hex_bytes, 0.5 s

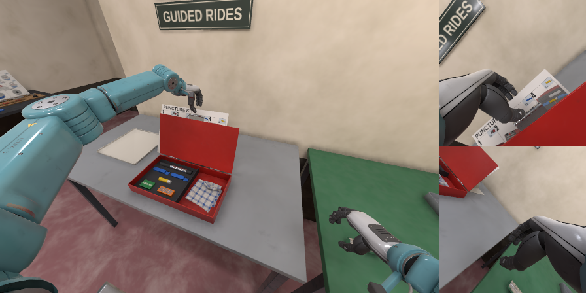R 333 437 180, 2 95 30, 7 -30 95, 41, tips 15 19 125, 21 75 126, 4 75 125. L -107 270 659, 11 96 28, -35 30 -89, 33, tips 15 -22 125, 21 -71 125, 4 -71 125. Base. Head 19 37. Camera 600, 0 61 79, 100 0 0

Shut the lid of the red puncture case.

800800800800800800934800800800800800800800800800815997A398108157F6A76800800800800800800800800800800800800800800
